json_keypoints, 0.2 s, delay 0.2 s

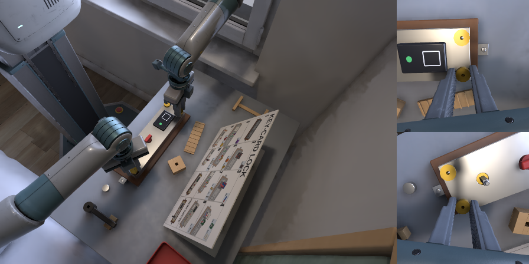R 420 -136 69, 0 0 -100, 51 86 0, 24. L 421 141 69, -1 0 -100, -12 99 0, 24. Base. Camera 704 -260 852, -20 41 -89, 85 52 5
{"right": {"points": [420.7, -136.6, 189.1, 409.1, -155.0, 69.1, 431.3, -117.3, 69.1]}, "left": {"points": [421.4, 141.6, 189.1, 418.2, 163.1, 69.0, 423.2, 119.5, 69.1]}, "base": [0.0, 0.0, 0.000]}

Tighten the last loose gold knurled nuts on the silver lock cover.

{"right": {"points": [421.6, -136.4, 189.3, 404.4, -142.2, 69.4, 437.9, -129.8, 69.3]}, "left": {"points": [422.2, 141.5, 188.3, 435.9, 152.4, 68.2, 407.3, 130.7, 68.3]}, "base": [0.1, 0.0, 0.000]}
